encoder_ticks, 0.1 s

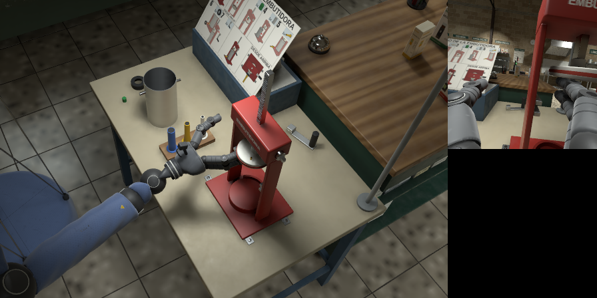R joints 60 46 -97 101 45 -11 146, 927 -102 236, 84 51 20, 50 -86 7, 135, tips 0 -80 177, 15 76 179, -15 79 178. Torso joints 694. Base. Camera 847 -966 1387, 5 58 -81, 100 0 5
2727,2576,939,3198,2563,1919,3708,135,0,-80,177,15,76,179,-15,79,178,694,0,0,2048

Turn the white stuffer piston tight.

2734,2612,936,3184,2558,1959,3723,137,0,-81,177,15,80,178,-15,79,178,695,0,0,2049
